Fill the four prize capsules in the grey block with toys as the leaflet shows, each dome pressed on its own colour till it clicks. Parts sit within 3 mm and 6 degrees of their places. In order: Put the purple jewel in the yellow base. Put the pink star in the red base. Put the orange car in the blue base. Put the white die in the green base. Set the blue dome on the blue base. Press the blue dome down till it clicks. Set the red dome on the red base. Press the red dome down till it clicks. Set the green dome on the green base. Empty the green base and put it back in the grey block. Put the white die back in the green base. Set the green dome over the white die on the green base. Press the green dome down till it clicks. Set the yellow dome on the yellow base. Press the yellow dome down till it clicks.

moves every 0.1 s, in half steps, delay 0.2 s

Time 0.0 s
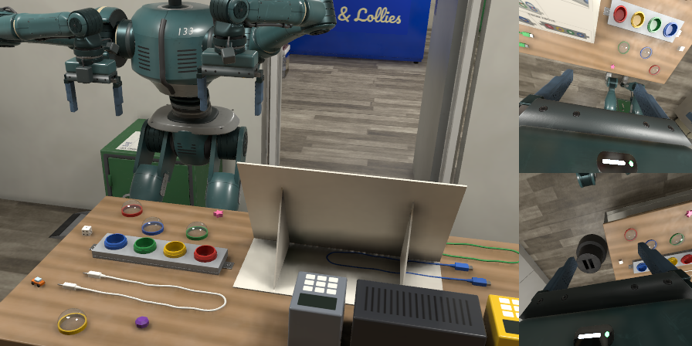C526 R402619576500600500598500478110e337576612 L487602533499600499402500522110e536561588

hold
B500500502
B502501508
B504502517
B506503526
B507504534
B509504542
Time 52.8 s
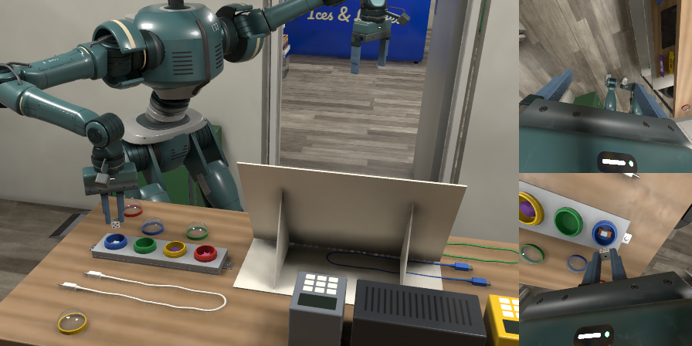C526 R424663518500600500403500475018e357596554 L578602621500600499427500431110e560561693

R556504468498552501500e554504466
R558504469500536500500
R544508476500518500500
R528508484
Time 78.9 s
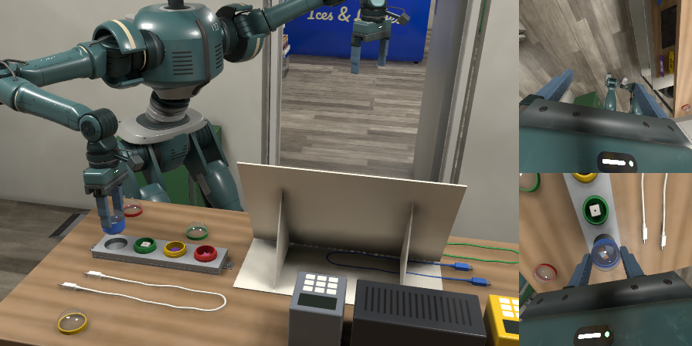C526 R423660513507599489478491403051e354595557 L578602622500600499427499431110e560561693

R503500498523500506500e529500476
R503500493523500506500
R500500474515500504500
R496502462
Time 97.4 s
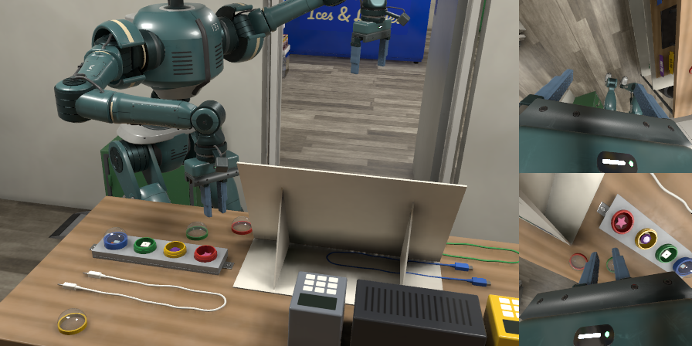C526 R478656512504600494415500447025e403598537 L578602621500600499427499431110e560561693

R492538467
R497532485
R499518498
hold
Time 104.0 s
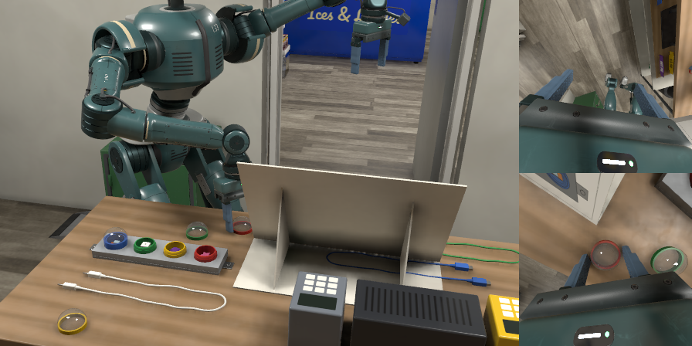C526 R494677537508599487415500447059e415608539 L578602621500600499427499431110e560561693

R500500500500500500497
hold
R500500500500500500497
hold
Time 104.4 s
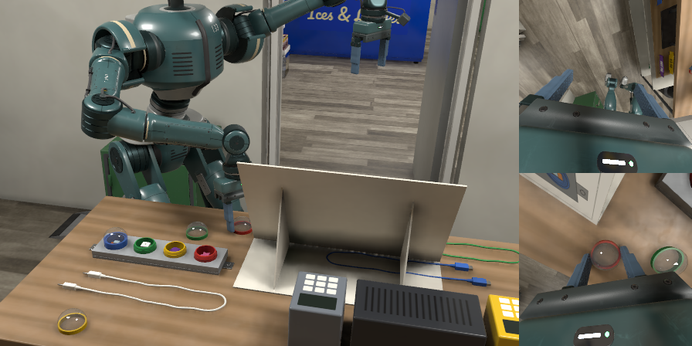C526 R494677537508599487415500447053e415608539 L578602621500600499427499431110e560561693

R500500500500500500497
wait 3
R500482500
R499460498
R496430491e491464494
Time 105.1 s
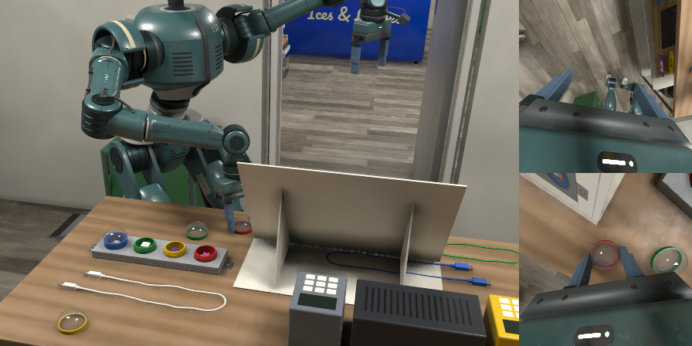C526 R494677537508599487415500447050e415608539 L578602621500600499427499431110e560561693

R490414478e486452493
R476414453e474458493
R461432430
R451460408
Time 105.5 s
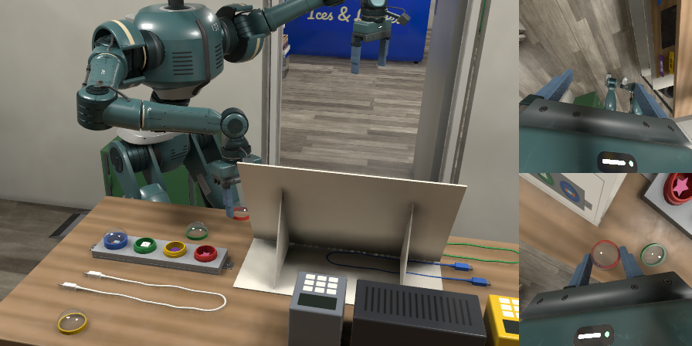C526 R493664534508599487415500447050e413602538 L578602621500600499427499431110e560561693

R446488397
R448510400
R452526414
R465542437
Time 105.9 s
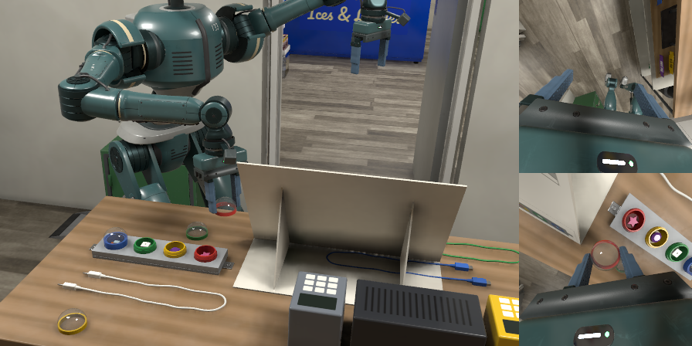C526 R483655516508599487415500447050e404598537 L578602622500600499427499431110e560561693

R478550459
R490544481
R496534493
R500518500
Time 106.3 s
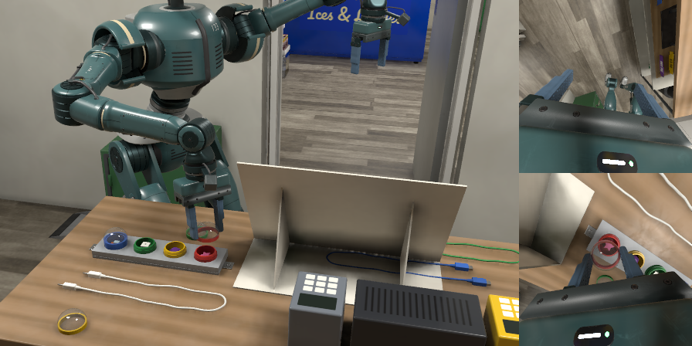C526 R475662502508599488415500447050e401601537 L578602621500600499427499431110e560561693

hold
hold
hold
hold
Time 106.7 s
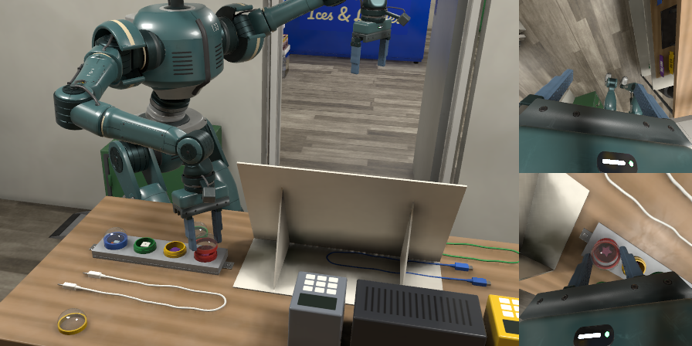C526 R475667501508599487415500447050e402603538 L578602621500600499427499431110e560561693

hold
hold
R499504498
R498506497
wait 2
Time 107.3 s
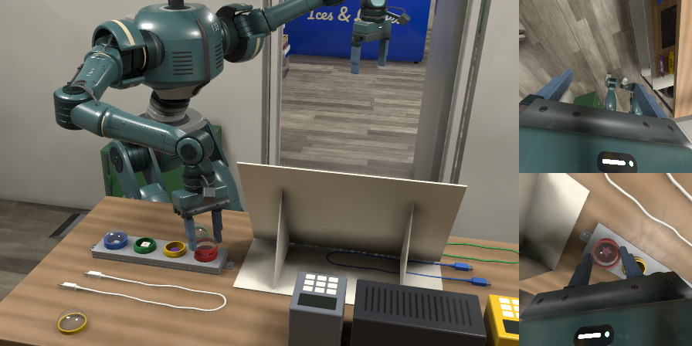C526 R475667501508599487415500447050e402603538 L578602622500600499427499431110e560561693

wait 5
R500502500
R500504500
R500504500
hold
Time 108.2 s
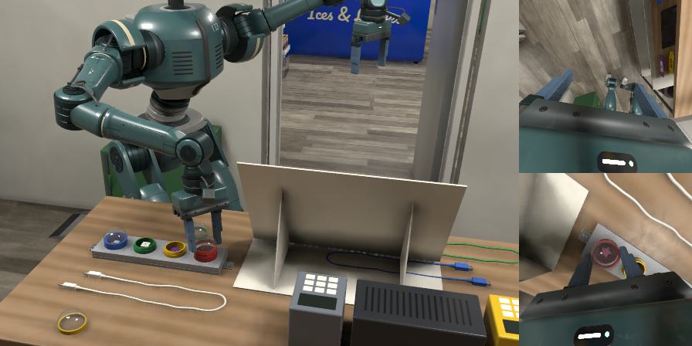C526 R475668501508599487415500447050e402603538 L578602621500600499427499431110e560561693

hold
R500504500
R500506500
R500508500
R500508500
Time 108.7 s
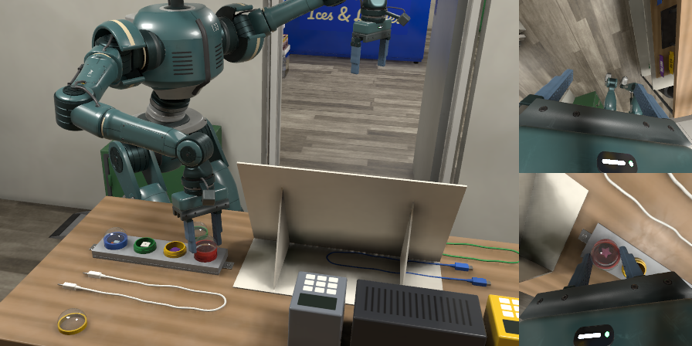C526 R475668501508599487415500447050e402603538 L578602621500600499427499431110e560561693

hold
hold
hold
hold
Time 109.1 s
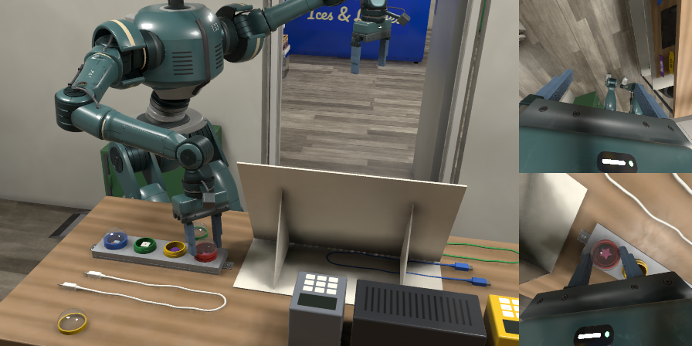C526 R475670501508599487415500447050e402604538 L578602621500600499427499431110e560561693

hold
R500502500
R500502500500500500508
R500502500
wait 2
R500498500503500501500
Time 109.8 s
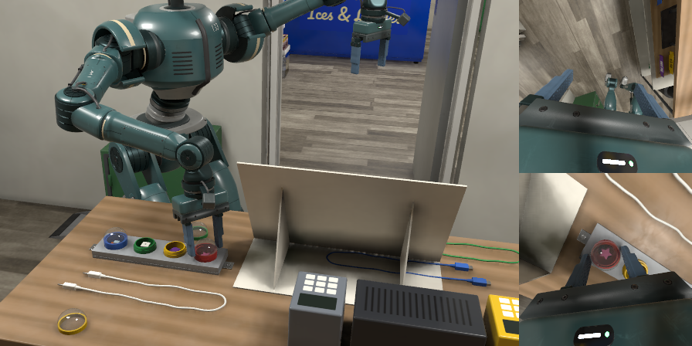C526 R475670501508599487415500447058e402604538 L578602621500600499427499431110e560561693

R500486500509500506500
R500472500517500511500
R501468502517500511500
R500472500514500510500
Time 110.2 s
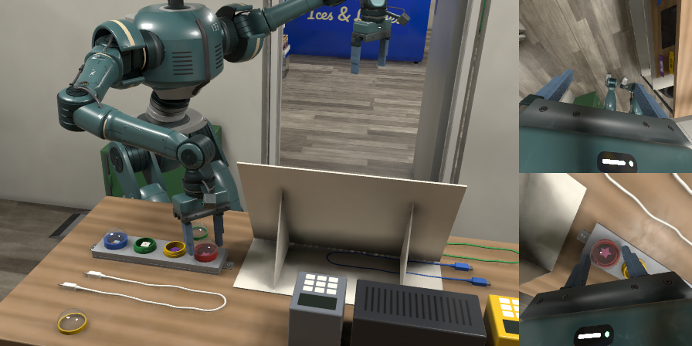C526 R475668501505599491415500447058e403604538 L578602621500600499427500431110e560561693

R500482500509500506500
hold
hold
hold
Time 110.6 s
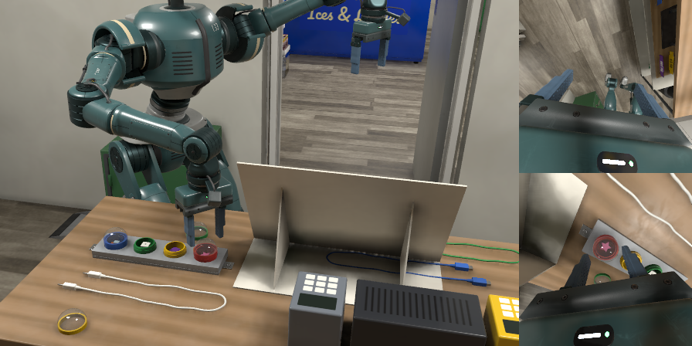C526 R475663501500600500416500446058e409601538 L578602621500600499427499431110e560561693

R500500500500500500466
hold
hold
hold
hold
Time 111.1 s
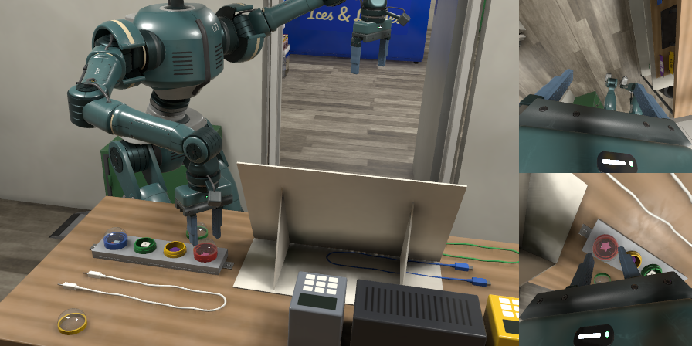C526 R475663501500600500416500446040e409601538 L578602621500600499427499431110e560561693

hold
R500504500
R500512500
R500516500
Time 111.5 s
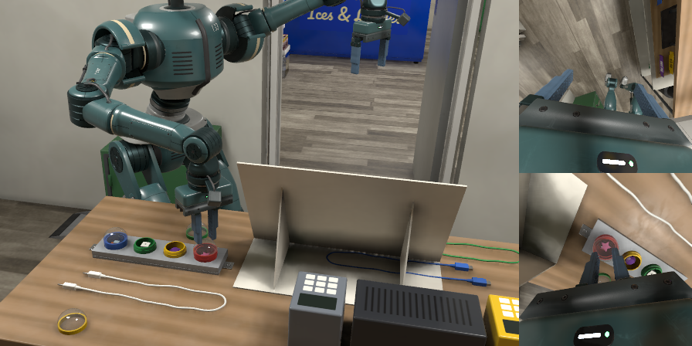C526 R475663501500600500416500446024e409601538 L578602621500600499427499431110e560561693

R500518500
R498524501
R498530501
R498536501
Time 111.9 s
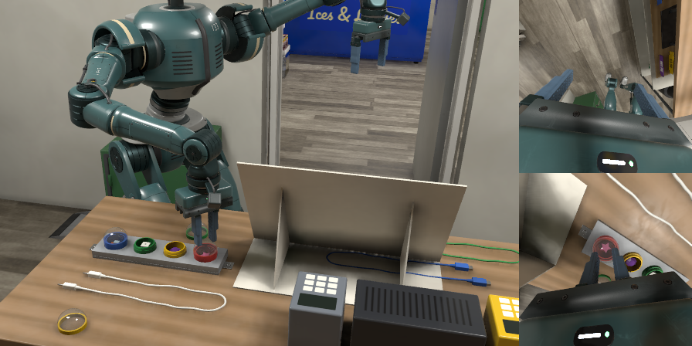C526 R475665501500600500415500447024e410602538 L578602622500600499427499431110e560561693

R498542501
R498544501
R498544501503500501500
hold
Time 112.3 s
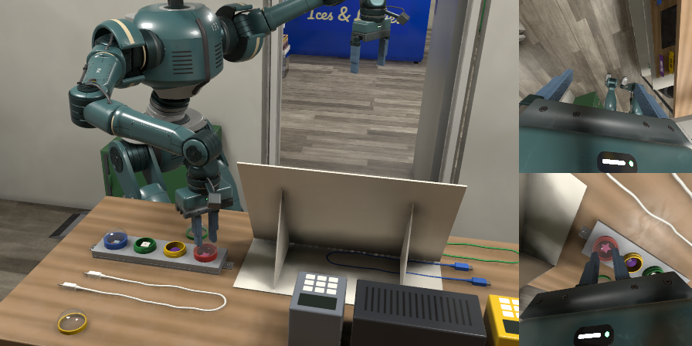C526 R475665501500600499415500447024e410602538 L577602622500600499427499431110e560561693

hold
R498524501
R497500507502500499540
R490476535498500497500
R482454570493500493500e427472498
R475460596487500492500
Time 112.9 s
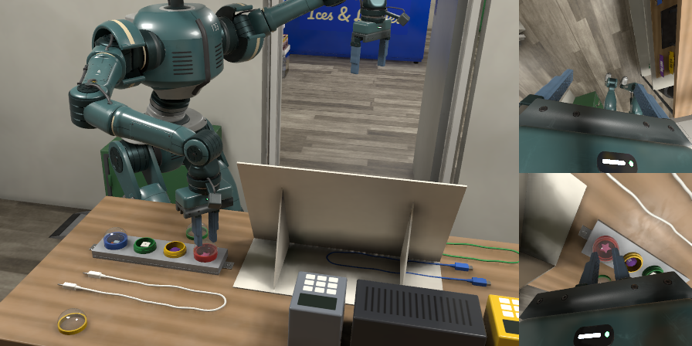C526 R475665501500600499415499447024e409602538 L578602622500600499427499431110e560561694

R473490607486500490500
R476520598489500491500
R480538575492500496500
R489542545496500498500
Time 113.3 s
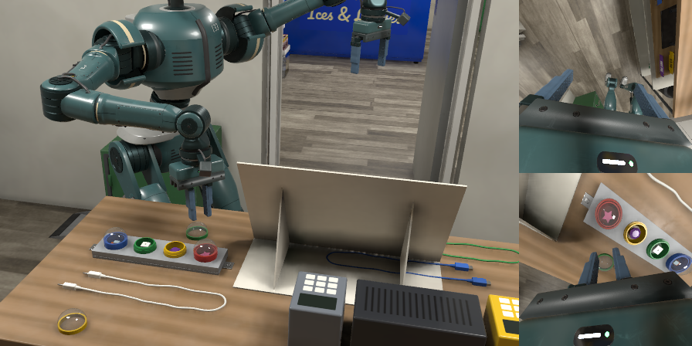C526 R470659519505599491415500447031e393598538 L578602622500600499427499431110e560561693

R496536522
R497520507
hold
R500502500
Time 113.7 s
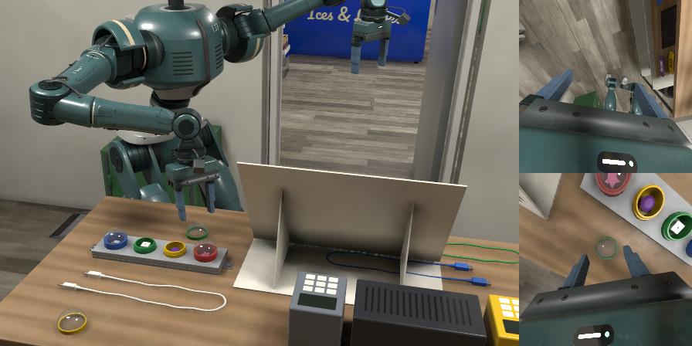C526 R467666530508599487415500447064e388601539 L578602621500600499427499431110e560561693

hold
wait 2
R500514500
R499530498
R499538498
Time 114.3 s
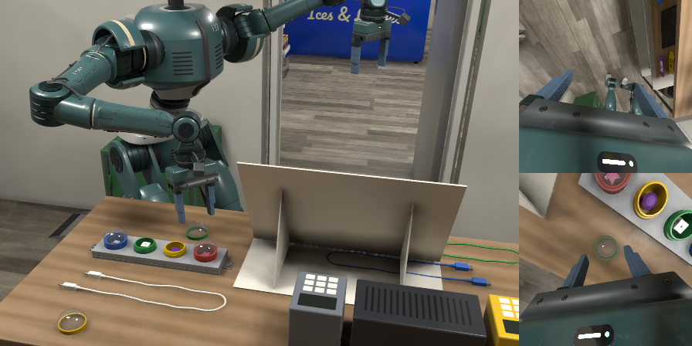C526 R467667530508599487415500447064e388601539 L578602621500600499427499431110e560561693

R500538500
R500530500
R500522500
hold
